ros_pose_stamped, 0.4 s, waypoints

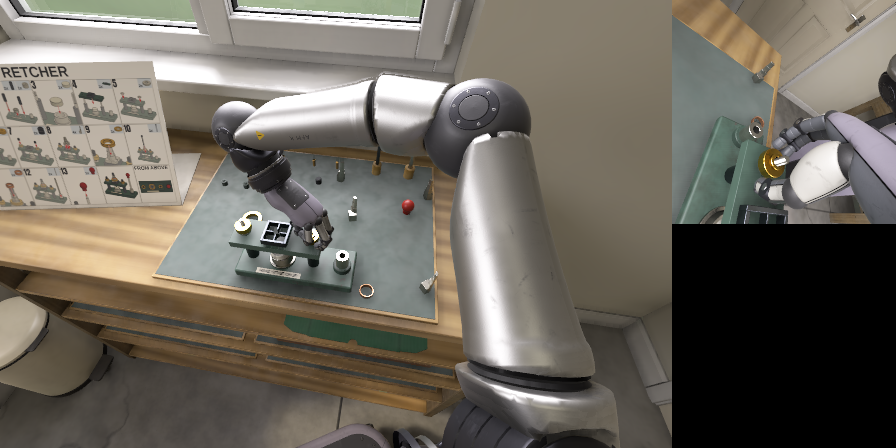R 436 -95 923, 0 0 -100, -83 -56 0, 33, tips 13 16 104, 20 62 105, 5 62 105, -8 34 55. Base. Head -20 51. Camera 123 -27 1349, 59 -21 -78, -34 -94 0
pose: {position: {x: 0.4362, y: -0.0945, z: 0.9233}, orientation: {x: 0.883, y: -0.470, z: -0.001, w: 0.000}}
gripper: {position: 0.0332}
thumb: {thumb_x: 0.0126, thumb_y: 0.0161, thumb_z: 0.1044}
index: {index_x: 0.0200, index_y: 0.0619, index_z: 0.1049}
middle: {middle_x: 0.0049, middle_y: 0.0619, middle_z: 0.1054}
ring: {ring_x: -0.0083, ring_y: 0.0340, ring_z: 0.0552}
base: {forward: 0.0000, left: 0.0000, turn_left: 0.000}
head: {pan: -0.351, tilt: 0.895}

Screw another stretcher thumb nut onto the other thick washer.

pose: {position: {x: 0.4360, y: -0.0947, z: 0.9237}, orientation: {x: 0.879, y: -0.477, z: -0.001, w: 0.000}}
gripper: {position: 0.0238}
thumb: {thumb_x: 0.0126, thumb_y: 0.0206, thumb_z: 0.1044}
index: {index_x: 0.0200, index_y: 0.0584, index_z: 0.1049}
middle: {middle_x: 0.0049, middle_y: 0.0569, middle_z: 0.1054}
ring: {ring_x: -0.0083, ring_y: 0.0340, ring_z: 0.0553}
base: {forward: 0.0002, left: 0.0001, turn_left: 0.000}
